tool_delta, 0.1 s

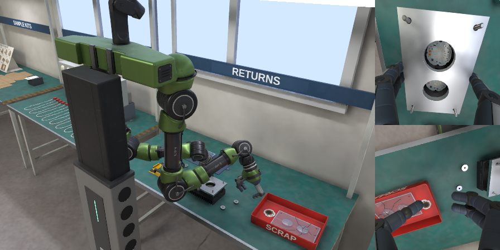R 279 930 1123, -1 99 10, -66 -8 75, 48, tips 0 -33 130, 12 32 131, -12 31 131. L 90 1009 1324, -2 100 -1, 64 2 77, 121, tips 0 70 145, 12 -69 147, -12 -69 147. Base. Camera 1862, 0 45 89, 100 0 0

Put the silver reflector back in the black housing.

R500500500500500500501t500500500i500500500m500500500 L500501507500500500485t500477504i500522504m500520504
